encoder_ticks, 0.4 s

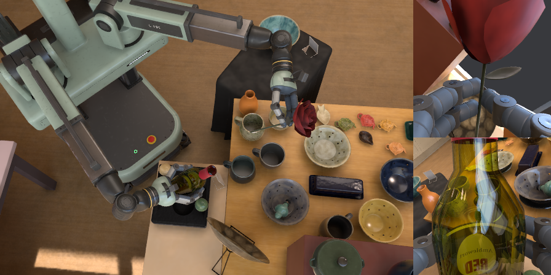R joints 3 87 162 62 -84 16, 664 7 836, 14 87 -48, 93 -28 -25, 61, tips 0 -41 145, 12 36 146, -12 37 146. L joints 29 96 164 76 -71 51, 742 299 994, 75 -63 -20, -39 -67 64, 0, tips 0 6 145, 12 -8 147, -12 -9 146. Torso joints 477. Camera 980 -137 1988, -32 22 -92, 64 77 -4
2087,3035,162,2749,1096,2230,61,0,-41,145,12,36,146,-12,37,146,2379,3136,164,2910,1242,2623,0,0,6,145,12,-8,147,-12,-9,146,477

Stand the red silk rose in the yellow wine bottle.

2010,3099,202,2570,1029,2435,45,0,-4,135,12,3,136,-12,3,136,2290,3159,200,2843,1392,2896,0,0,-5,139,12,3,142,-12,-1,143,477
